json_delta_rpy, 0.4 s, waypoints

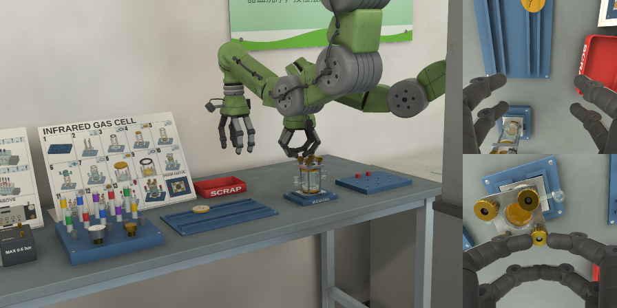R 523 45 128, 13 -3 -99, 23 97 0, 12, tips 18 -14 131, 18 14 131, -18 5 129, -18 -5 129. L 562 233 179, 0 0 -100, 100 -1 0, 74, tips 19 45 146, 18 -45 147, -18 -45 146, -18 45 146. Base. Camera -702 881 467, 87 -44 -21, -46 -89 -5

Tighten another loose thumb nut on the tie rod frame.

{"right": {"position": {"x": -2.4, "y": -5.4, "z": -0.8}, "rotation": {"roll": -0.1, "pitch": 0.1, "yaw": -18.4}, "grip": 0.00, "thumb": {"thumb_x": 0.7, "thumb_y": 18.4, "thumb_z": -13.5}, "index": {"index_x": 0.0, "index_y": -28.9, "index_z": -21.0}, "middle": {"middle_x": 0.0, "middle_y": -22.5, "middle_z": -18.5}, "ring": {"ring_x": 0.0, "ring_y": 22.5, "ring_z": -17.5}}, "left": {"position": {"x": -0.1, "y": 0.1, "z": 0.0}, "rotation": {"roll": -0.1, "pitch": 0.5, "yaw": 0.7}, "thumb": {"thumb_x": 0.0, "thumb_y": 0.2, "thumb_z": 0.0}, "index": {"index_x": 0.0, "index_y": -0.3, "index_z": 0.0}, "middle": {"middle_x": 0.0, "middle_y": -0.4, "middle_z": 0.0}, "ring": {"ring_x": 0.0, "ring_y": 0.6, "ring_z": 0.0}}, "base": {"forward": -0.2, "left": 0.3, "turn_left": 0.0}}
